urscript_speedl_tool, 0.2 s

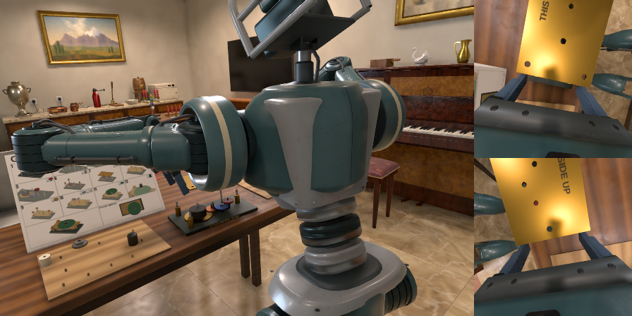R 11 343 1023, -26 95 -19, -55 1 83, 96. L -206 336 879, 27 94 19, 56 0 -83, 96. Base. Camera 1272, -2 28 96, 100 6 0

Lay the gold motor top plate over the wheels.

speedl(in_tool([0.043, -0.024, 0.064, 0.01, -0.02, 0.01]), a=5) # right
rq_move(32) # right
speedl(in_tool([-0.077, 0.026, 0.024, 0.00, 0.00, 0.00]), a=5) # left
rq_move(32) # left
set_base([0.000, 0.000, 0.00])
